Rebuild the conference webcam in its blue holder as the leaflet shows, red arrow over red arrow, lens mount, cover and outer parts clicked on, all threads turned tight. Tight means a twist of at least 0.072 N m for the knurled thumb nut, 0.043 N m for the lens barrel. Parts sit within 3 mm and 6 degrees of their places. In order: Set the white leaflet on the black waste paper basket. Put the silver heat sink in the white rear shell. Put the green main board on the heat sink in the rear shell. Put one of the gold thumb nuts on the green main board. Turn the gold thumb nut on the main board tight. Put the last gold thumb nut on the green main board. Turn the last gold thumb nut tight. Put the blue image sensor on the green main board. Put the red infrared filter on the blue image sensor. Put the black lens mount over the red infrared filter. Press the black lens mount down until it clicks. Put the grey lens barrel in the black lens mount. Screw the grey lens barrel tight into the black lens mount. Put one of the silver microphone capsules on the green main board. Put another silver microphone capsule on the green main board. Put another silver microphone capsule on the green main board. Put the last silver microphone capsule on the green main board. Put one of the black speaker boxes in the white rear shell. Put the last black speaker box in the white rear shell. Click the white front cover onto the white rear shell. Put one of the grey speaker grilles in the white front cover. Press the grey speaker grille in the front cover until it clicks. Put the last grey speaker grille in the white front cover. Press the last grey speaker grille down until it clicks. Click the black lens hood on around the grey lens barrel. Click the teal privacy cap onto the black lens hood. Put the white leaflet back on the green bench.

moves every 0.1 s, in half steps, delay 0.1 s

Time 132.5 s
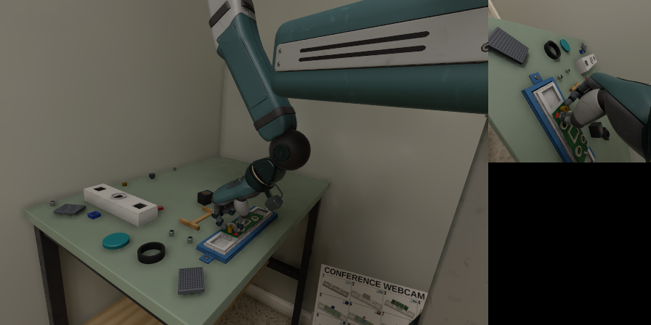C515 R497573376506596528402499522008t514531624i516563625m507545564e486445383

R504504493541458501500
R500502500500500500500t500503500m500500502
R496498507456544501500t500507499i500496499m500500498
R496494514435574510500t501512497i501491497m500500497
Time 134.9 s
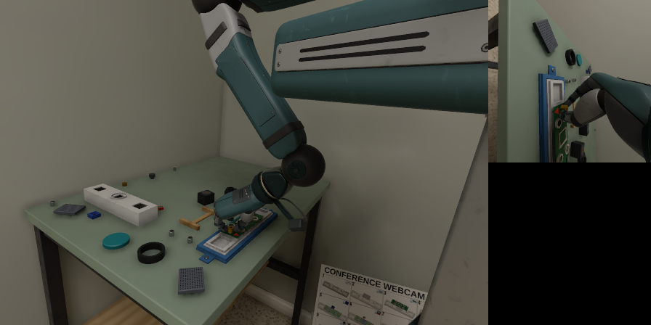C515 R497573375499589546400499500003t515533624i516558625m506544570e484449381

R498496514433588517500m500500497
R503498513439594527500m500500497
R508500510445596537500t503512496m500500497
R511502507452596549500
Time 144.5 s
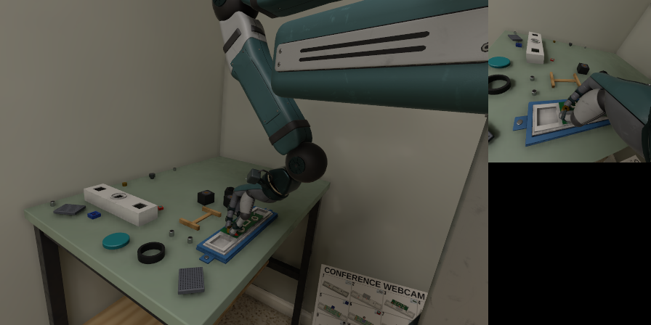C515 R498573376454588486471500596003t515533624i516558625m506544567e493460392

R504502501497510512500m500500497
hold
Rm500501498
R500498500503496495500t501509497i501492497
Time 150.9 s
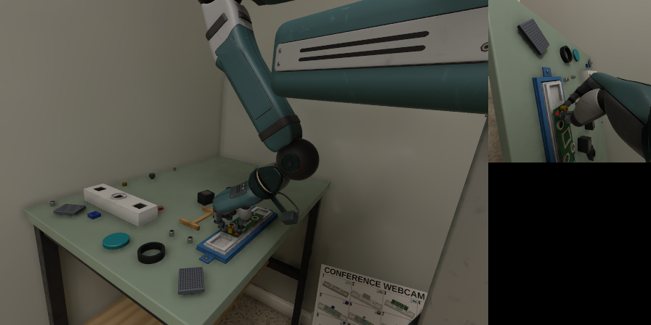C515 R497573375503592538400499510004t514532624i516559626m506543574e484448382

R505500512440596530500t506515495m500500497
R508500510446596540500t504513496m500500497
R511502507454594550500t503514496m500500497
R513504506462586558500t501508498i501493498m500500499
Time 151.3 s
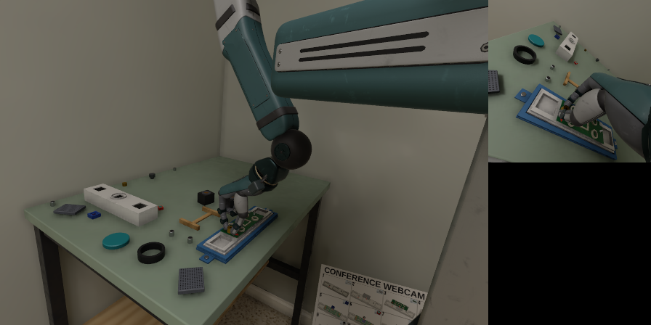C515 R497573376491599493431499572001t518534624i516558625m506544570e490444388

R514504504473568555500t499501500i500498500m500500501
R510502501486540536500t499497500i500501500m500500502
R500500500504492493500t499496500i500503500
R489498501520450456500
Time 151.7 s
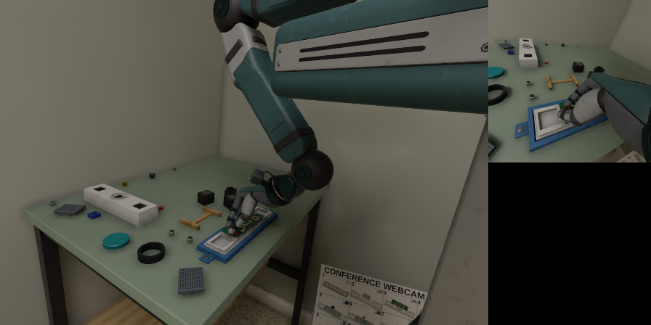C515 R498573376453587487473500596004t517532624i516559625m506544570e492457392

R486496498532424442500
R489496495542410445500
R492496492548404453500
R494498490555404463500
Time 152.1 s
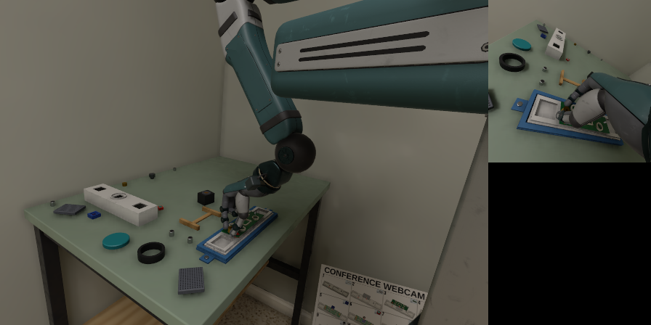C515 R497573376491599494430498571008t522529624i516561625m506544571e490445389

R497502487563404473500t491500500
R502504486567412483500t485503501i499497500m500500504
R503506490560430491500t484500502
R501506498540458498500t483497503m500500503
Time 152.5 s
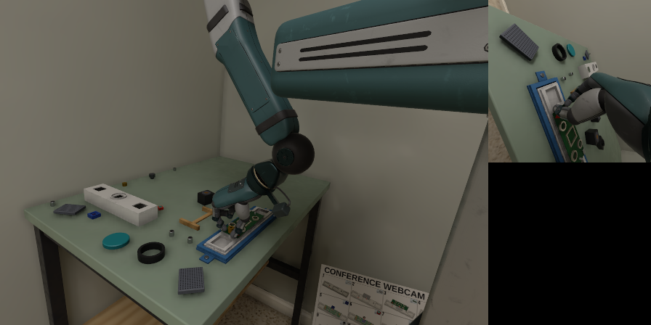C515 R497573375503593538401499510000t532537622i516561625m506544572e484448381

R499502504494506500500t495500500i500497499
R496500509455550505500t499507498i501493498m500500498
R496498514437578512500t502511496i502490496m500500497
R498498514433592519500t504514495i502489496m500500497
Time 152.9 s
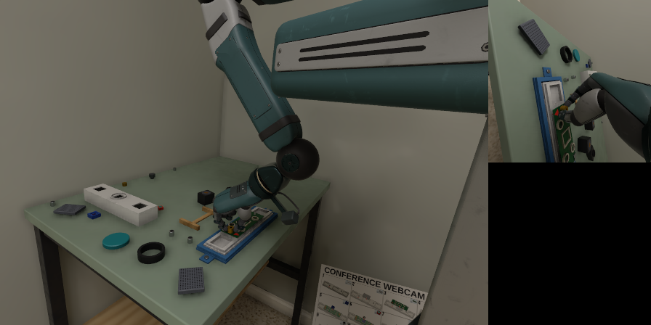C515 R497573375504594533401499517003t515533625i516558625m506544574e486445383

R503500513438596529500m500500497
R508500510446598540500t503512496m500500497
R513502507453596552500t503512496m500500497
R515504506462586556500
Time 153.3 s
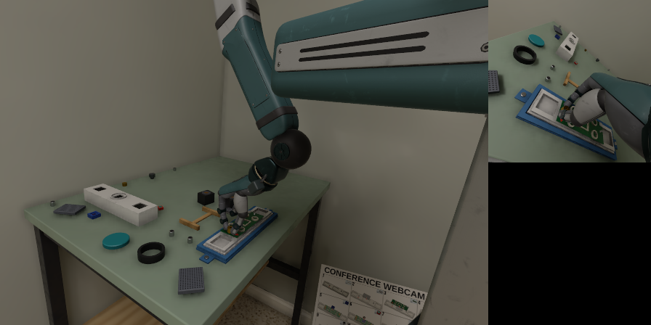C515 R497573376491599493431499572002t517534624i516558625m506544570e490444388

R514504502473568555500m500500497
R510504501484546545500
R506502500493522525500
Rt502511497i501491497m500500497
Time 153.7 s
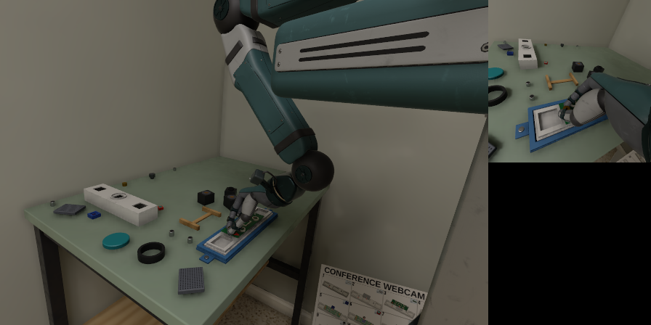C515 R498573376449585487476500597002t518534624i516557625m506544567e493461392

Rt501507498i500495499
R502500501500500500500t501504499i500498499
R498498501502494492500t500503499i500498499
R493496502511470468500t500501500i500499500m500500501
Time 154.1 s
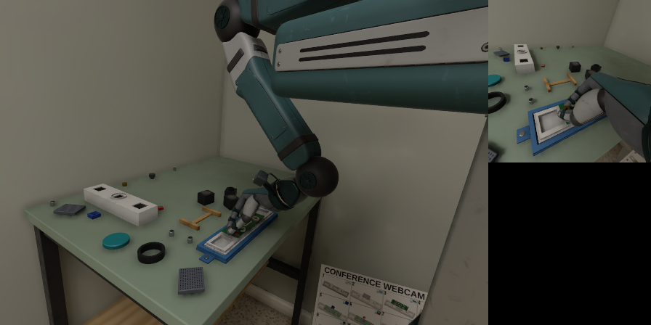C515 R498573376446583488479500598002t518534624i516558625m506544564e493463392

R487496501522442448500t500499500i500501500
R486496496532422440500t500498500i500503500
R487496494542410443500
R490496491548404453500
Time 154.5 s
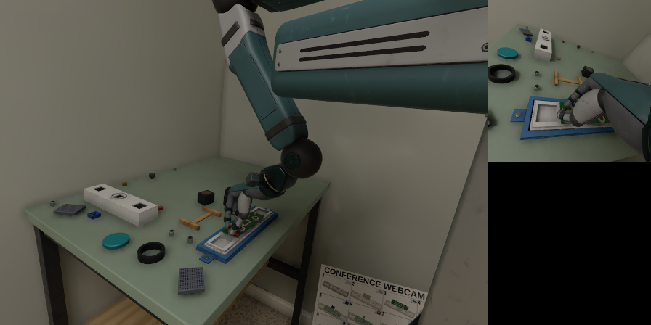C515 R497573376480597489444498583005t519531624i516559625m506544565e491448390

R495498488555402463500t496500499
R500502485563404471500t491500500
R502504486567410483500t486502501i500498501m500499509
R503506490560428491500t484499502
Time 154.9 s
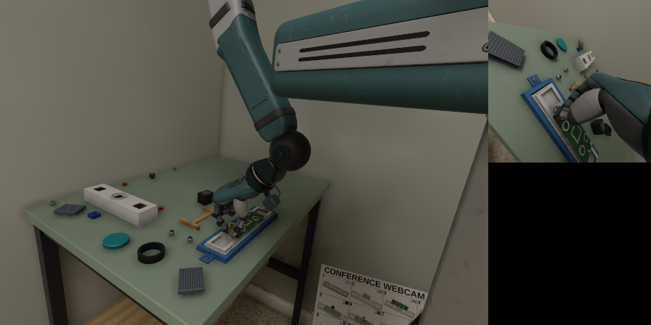C515 R497573375504595532402499517001t532536622i516561625m506544566e484448381

R502506499540458498500t483496503
R498502506494506500500t493496501i500497499
R493500511453550504500t497504498i501492497m500501499
R496498515437578512500t500508497i501492497m500500497
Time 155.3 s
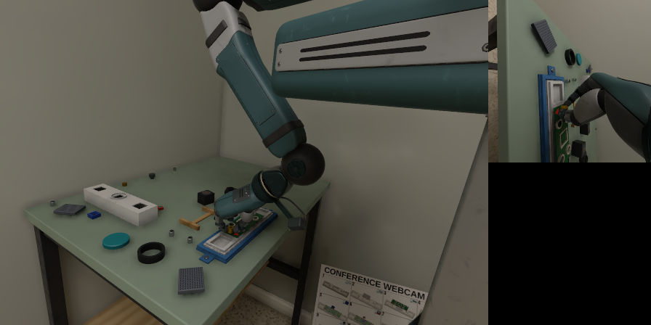C515 R497573375501590543400499503004t516532624i516559626m506543574e484448382

R500498515435590520500t502511497i501492498
R503500511438596529500t503512497i501492498m500500497
R508500510446596540500t503513496i501491497m500500497
R513502507454594550500t504513496i502490496m500500497
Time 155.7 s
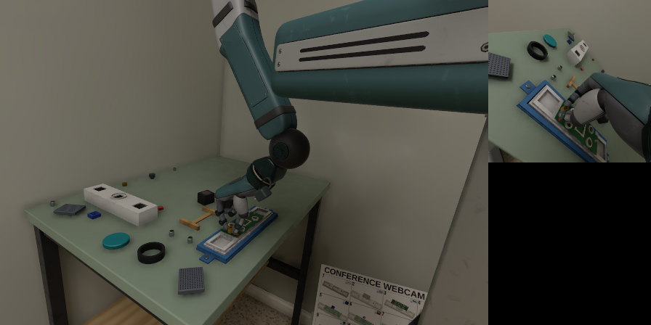C515 R497573376496600497424499565002t516534624i516558625m507544571e490444388

R515504506462586556500t502508498i501493498m500500499
R514504504473568555500t499501500i500498500m500500501
R508504500486540538500t498498500i499502500m500500502
R498500499504492493500t498496500i499504500
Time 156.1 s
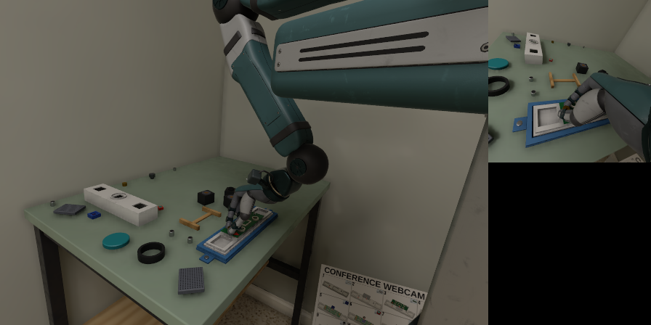C515 R498573376457589486469499595002t518533624i516558626m507544569e492457392

R491498502520450456500
R488496499532424442500
R487496494542410445500i500502500
R490496491548404453500
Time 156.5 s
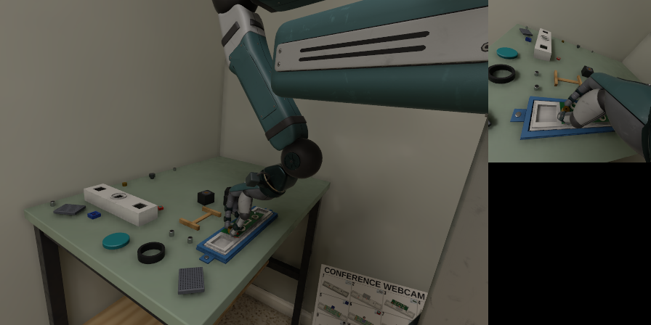C515 R497573376486599491437498578009t520529624i515562625m507544571e490445389

R494498490556402461500t494501499
R499502487563402471500
R502504486567412483500t485502501i500496500m500500504
R504506486560430493500t495502501
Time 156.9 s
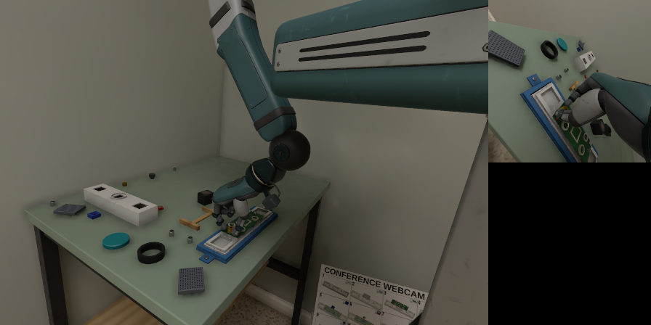C515 R497573376505596526403499525007t519531623i516562625m507544571e486445383

R501504490540460498500t499503501
R498500501494508500500t501500500
R496498509451550504500t501505498i501495498m500500498
R496496514435578512500t502510497i502491497m500500497
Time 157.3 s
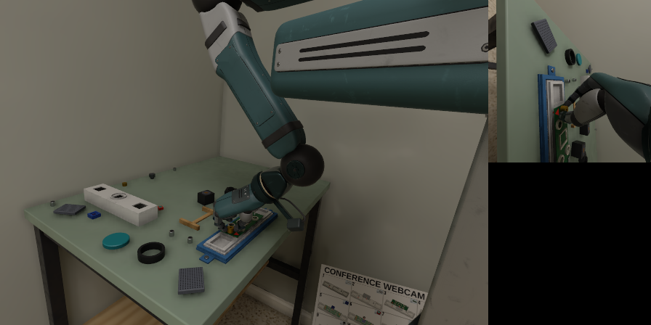C515 R497573375498587548400499497005t514532625i516559625m507544575e484452380

R501498513435590520500t503512496i502490496m500500497
R505498512440596530500t503507498i501495498m500500497
R508500510446596540500m500500497
R511502507454594550500t503507498i500493498m500500497
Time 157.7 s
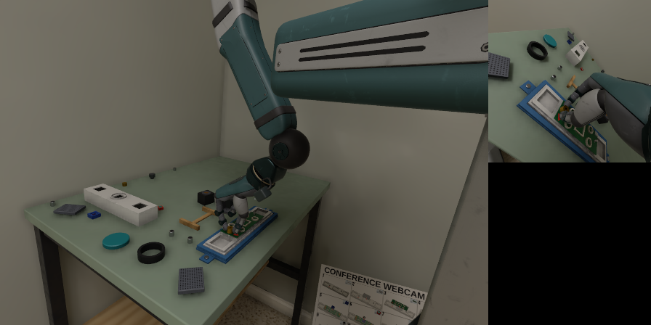C515 R497573376499600502419498558003t514533624i517558625m507544571e489443387

R514504504462586556500t503509498i501492498m500500497
R514504502473568555500t503510497i501490497m500500497
R512504501484546545500t503510497i502489496m500500497
R506502500493524525500m500500497
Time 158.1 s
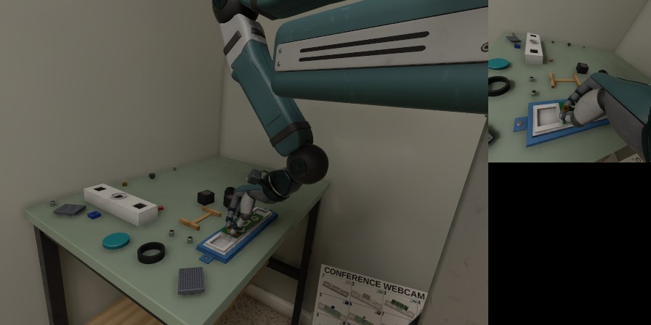C515 R498573376457589486469500595003t514533624i516558625m507544567e492457392

R502502501i502490496m500500497
Rt502506499i501495498
R502500501500500500500t502503499i500497499m500501498
R498498499502492492500t501502500i500498500m500501500
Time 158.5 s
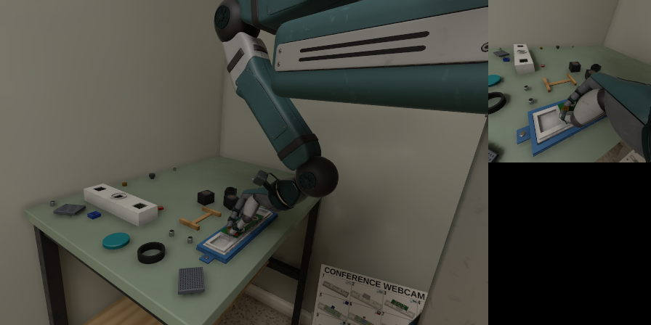C515 R498573376446583488479500598003t515533624i516558625m507544564e493463392

R492496500513468468500t500501500i500499500m500500501
R487496501522442448500t499499500i500501500
R488496499532424440500t499498500i500502500
R489496495540410444500t499499499
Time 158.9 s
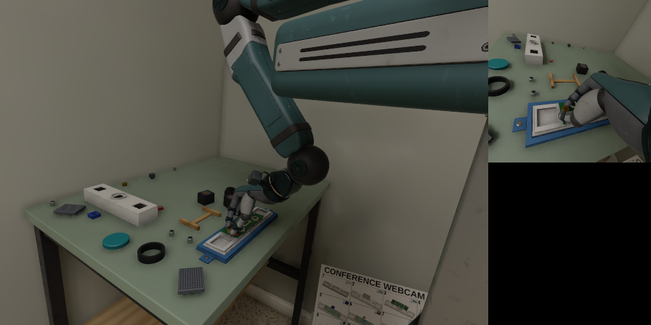C515 R497573376467594486457498590005t516531624i516559625m507544564e491453391

R492496492548404453500i500501500
R495498488555402463500t492500499
R499502487563404473500t490499500
R501504488567410483500t486501501i500498500m499499510
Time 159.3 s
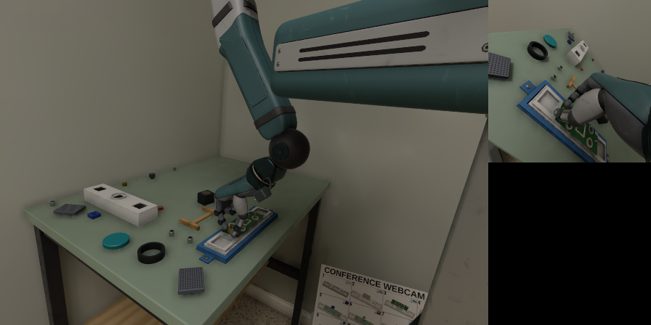C515 R497573375505598520406498534005t526532623i516560625m507544565e486445383

R503506488560430491500t495501501
R503504490537460500500t499503501
R500500500491508502500t501500500i500499500
R496498509451550504500t501505498i500495498m500500499
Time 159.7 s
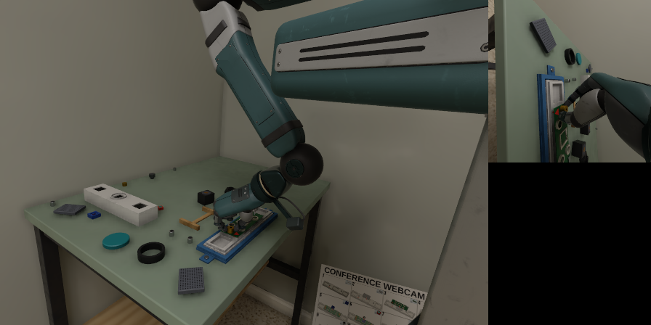C515 R497573375496585553400500492005t515531624i516559625m506543574e483454380

R496496514435578510500t502510497i501491497m500500497
R501498513433590519500t503511497i502490497
R505498512440596530500t503507498i501495498m500500497
R510500511448596540500t503506499m500500497
